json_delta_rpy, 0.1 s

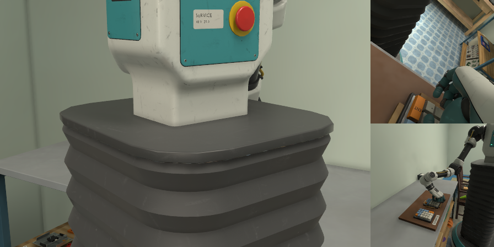R 420 -257 44, 0 0 -100, -32 95 0, 17, tips 17 24 106, 17 68 108, 7 43 74, -10 40 66, -21 40 59. Base. Camera -595 426 485, 78 -58 -22, -60 -80 -1

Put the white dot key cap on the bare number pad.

{"arm": {"position": {"x": 0.0, "y": 0.4, "z": 1.5}, "grip": 0.16}}
